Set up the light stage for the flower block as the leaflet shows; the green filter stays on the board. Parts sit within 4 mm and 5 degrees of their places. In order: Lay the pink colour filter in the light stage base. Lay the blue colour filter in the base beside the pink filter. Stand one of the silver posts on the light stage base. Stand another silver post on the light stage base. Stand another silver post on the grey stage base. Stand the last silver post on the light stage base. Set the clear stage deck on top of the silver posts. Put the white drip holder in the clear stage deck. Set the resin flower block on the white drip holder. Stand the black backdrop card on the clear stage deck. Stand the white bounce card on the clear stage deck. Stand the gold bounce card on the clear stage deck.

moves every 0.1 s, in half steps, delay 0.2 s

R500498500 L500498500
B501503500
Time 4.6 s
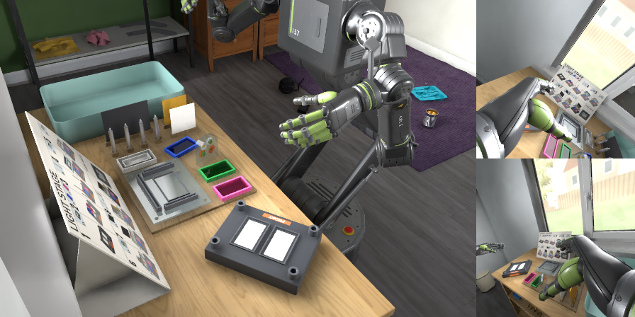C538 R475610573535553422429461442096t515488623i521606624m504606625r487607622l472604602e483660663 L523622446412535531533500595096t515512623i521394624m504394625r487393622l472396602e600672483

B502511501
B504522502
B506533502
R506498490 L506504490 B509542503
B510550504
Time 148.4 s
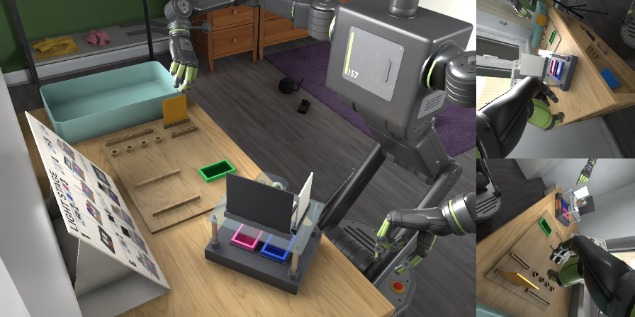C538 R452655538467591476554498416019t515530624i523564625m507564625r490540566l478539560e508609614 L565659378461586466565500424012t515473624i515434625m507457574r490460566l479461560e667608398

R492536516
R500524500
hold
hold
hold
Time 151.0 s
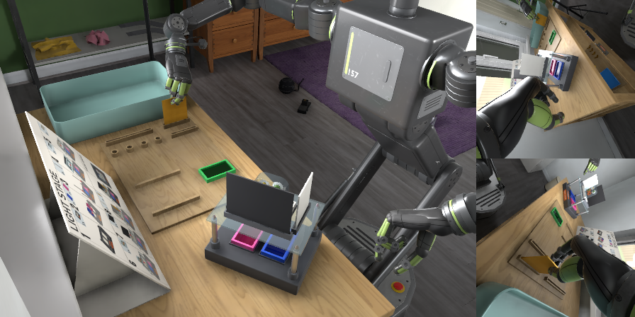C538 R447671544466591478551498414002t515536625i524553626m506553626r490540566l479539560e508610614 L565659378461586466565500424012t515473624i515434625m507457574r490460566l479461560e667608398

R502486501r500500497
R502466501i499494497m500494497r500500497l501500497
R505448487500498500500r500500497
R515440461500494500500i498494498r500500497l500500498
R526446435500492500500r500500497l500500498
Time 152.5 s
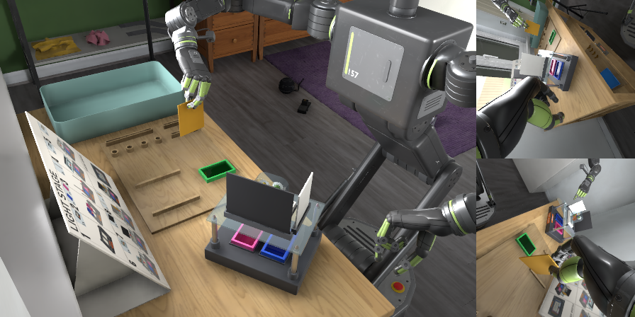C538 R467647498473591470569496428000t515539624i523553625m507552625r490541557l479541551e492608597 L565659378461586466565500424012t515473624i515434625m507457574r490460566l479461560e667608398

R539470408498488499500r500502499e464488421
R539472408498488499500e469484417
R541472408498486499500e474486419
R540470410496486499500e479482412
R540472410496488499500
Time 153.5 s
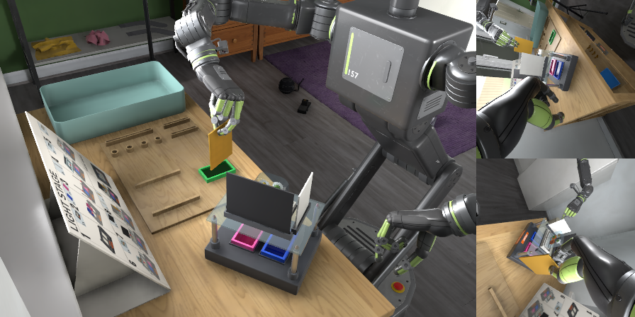C538 R488633447484591463585493447000t515539624i523553625m507552625r490543556l478542551e478601552 L565659378461586466565500424012t515473624i515434625m507457574r490460566l479461560e667608398

R535488422497488501500e519496413
R525504441496492499500e516504433
R512524475498496499500
R501526498
R500512506
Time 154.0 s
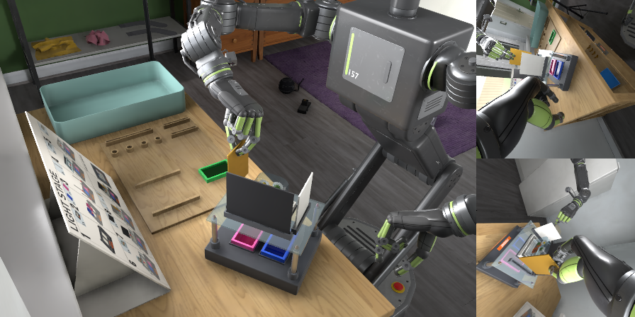C538 R497632427488591461589492456000t515539624i523553625m507552625r490543556l478542551e482600528 L565659377461586466565500424012t515473624i515434625m507457574r490460566l479461560e667608398

hold
R501498503
hold
R502502501499496502500
R502508501502490505500
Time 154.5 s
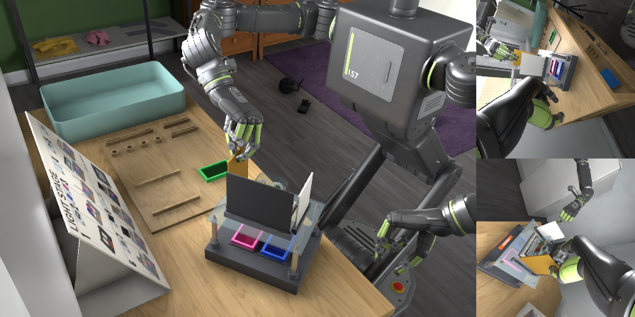C538 R497634427488591460589492456000t515539624i523553625m507552625r490543556l478542551e482601528 L565659378461586466565500424012t515473624i515434625m507457574r490460566l479461560e667608398

R500510500502488505500
R499510502
R501508503
R500508504
R500510504
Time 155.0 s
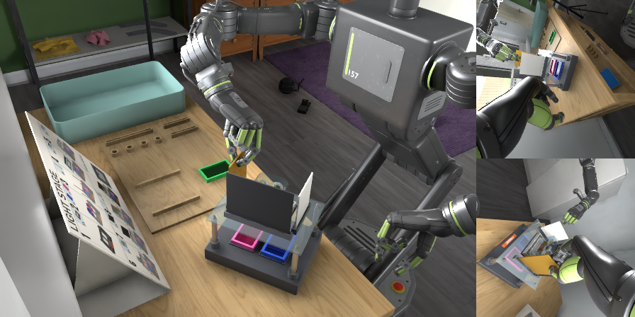C538 R497637427488591460592495462000t515539624i523553625m507552625r490543556l478542551e483602526 L565659377461586466565500424012t515473624i515434625m507457574r490460566l479461560e667608398

R501512503
R501514503
R501514503
R499510502
R500504504
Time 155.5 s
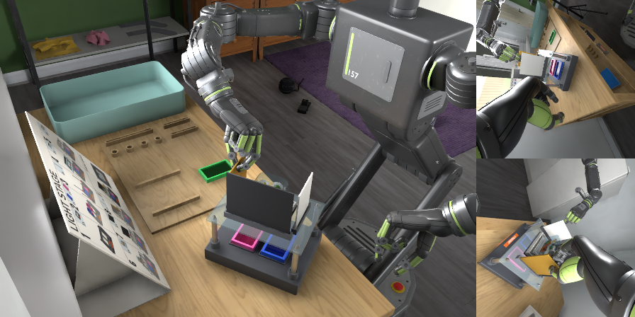C538 R497641427488591460592495462000t515539624i523553625m507552625r490543556l478542551e482604526 L565659378461586466565500424012t515473624i515434625m507457574r490460566l479461560e667608398

R500502504
hold
hold
R501500503t501511496i499495498m499495498
Rt500505498i500498499m500498499
R501498503t500499500i500501500m500501500
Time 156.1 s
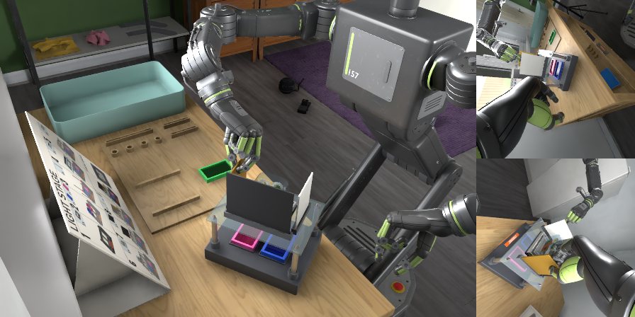C538 R497641427488591460592495462000t515539623i523552625m507552625r490543556l478542551e482605526 L565659378461586466565500424012t515473624i515434625m507457574r490460566l479461560e667608398

R501492503t500497500i500503500m500503500
R501474503t500496500i500504500m500504500
R501452509t500498500m500504500r500499501l500500501e502472501
R503442531t500492500i500509500m500510500r500498504l500499503e496462520
R503442557t500494500m500508500r500499503
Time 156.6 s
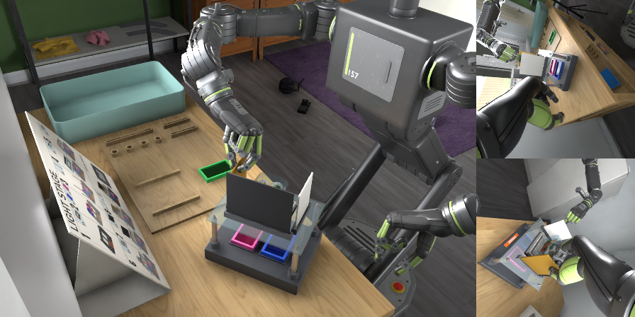C538 R497639427488591460592495462004t515536624i523555625m506555625r490543556l478542551e483604526 L565659377461586466565500424012t515473624i515434625m507457574r490460566l479461560e667608398

R505454575t500491500i500510500m500510500r500498506l501498505
R504464581t500495501r500499505l500499503
R504472581t500493501i501507501m500507501r500500504l500500503
R507472580t500494500i500506500m500506500r500500502l500500503
R507470580t500494500i500506500m500506500r500500502l501500502e499488568
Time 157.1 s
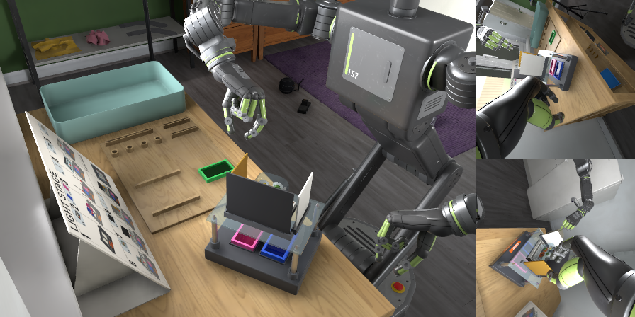C538 R498627441488591460592496462026t515526624i523567625m507568625r490541562l478539556e480597540 L565659378461586466565500424012t515473624i515434625m507457574r490460566l479461560e667608398

R507470580e502486570
R506472582t500495500i500505500m500505500r500500502l501500501
R505476579t500495500i500505500m500505500
R503490563
R502502544
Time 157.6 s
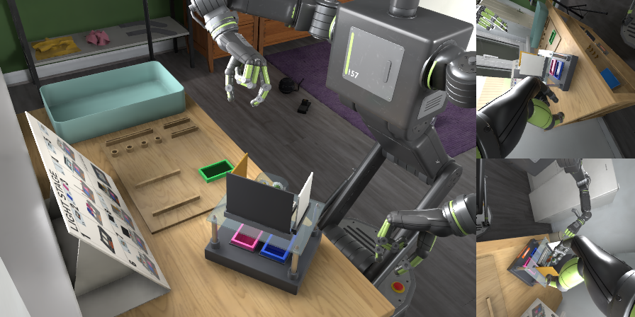C538 R500619462488591460592496462042t515519624i523575625m507576625r490541565l479540559e480595560 L565659378461586466565500424012t515473624i515434625m507457574r490460566l479461560e667608398

R501504524
hold
hold
hold
hold
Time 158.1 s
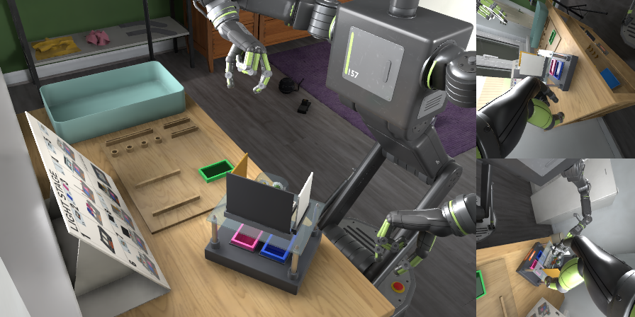C538 R500619473488591460592496462049t515515624i523579625m507579625r490541566l479539559e481597569 L565659378461586466565500424012t515473624i515434625m507457574r490460566l479461560e667608398

R500498504
R502498507
hold
hold
hold
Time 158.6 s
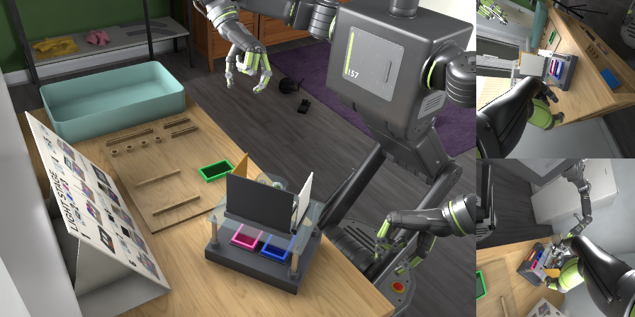C538 R500619473488591461592496462049t515515624i523579625m507579625r490541566l479539559e481597569 L565659378461586466565500424012t515473624i515434625m507457574r490460566l479461560e667608398

hold
hold
hold
hold
hold
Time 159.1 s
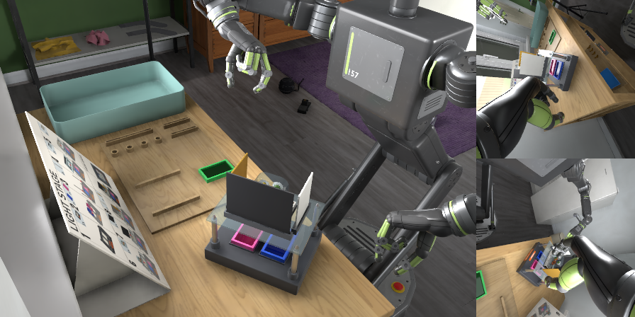C538 R500619473488591461592496462049t515515624i523579625m507579625r490541566l479539559e481597569 L565659378461586466565500424012t515473624i515434625m507457574r490460566l479461560e667608398

hold
hold
hold
hold
hold
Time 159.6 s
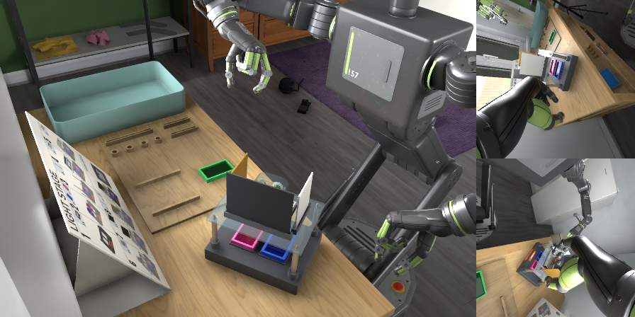C538 R500619473488591461592496462049t515515624i523579625m507579625r490541566l479539559e481597569 L565659378461586466565500424012t515473624i515434625m507457574r490460566l479461560e667608398

done
